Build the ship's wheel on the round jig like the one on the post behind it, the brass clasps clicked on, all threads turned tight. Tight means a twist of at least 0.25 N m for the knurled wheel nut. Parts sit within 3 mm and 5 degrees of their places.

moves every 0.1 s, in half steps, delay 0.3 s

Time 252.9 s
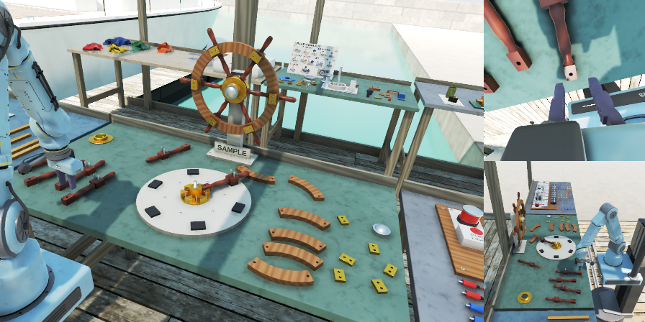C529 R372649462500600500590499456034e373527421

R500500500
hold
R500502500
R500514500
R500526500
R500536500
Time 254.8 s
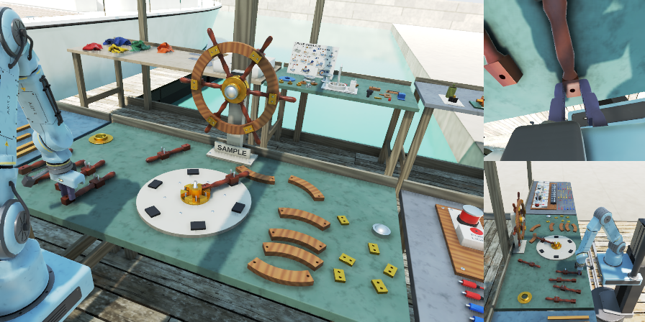C529 R371659462500600500590500457021e372533431

hold
R500488500
R500470500500502500500
R506436501502504500500
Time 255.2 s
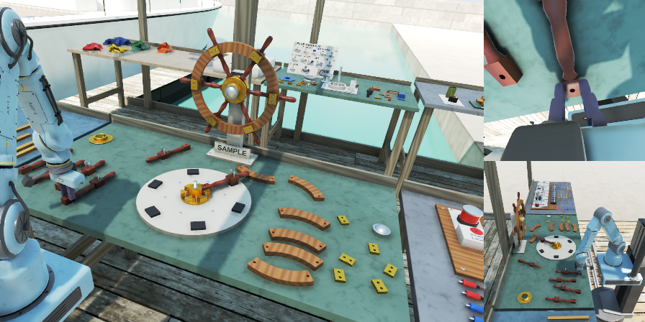C529 R371659462500600500590500457021e372533431

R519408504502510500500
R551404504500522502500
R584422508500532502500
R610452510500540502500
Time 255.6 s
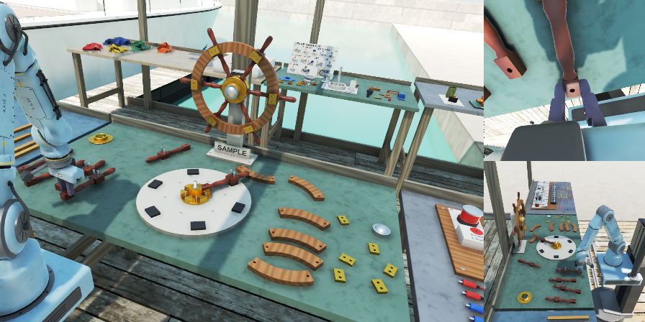C529 R372652462500600500590500456021e373529424

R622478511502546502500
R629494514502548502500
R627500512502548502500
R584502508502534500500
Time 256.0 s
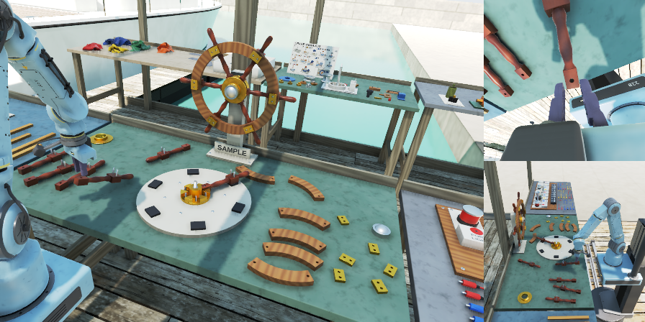C529 R388635464499600501578501437021e380522411

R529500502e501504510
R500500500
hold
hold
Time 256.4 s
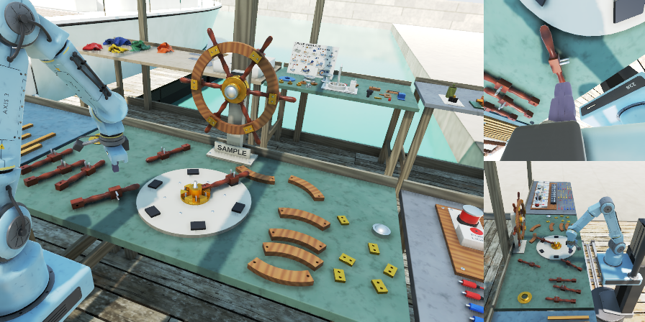C529 R413635466498600503554503416000e388524415

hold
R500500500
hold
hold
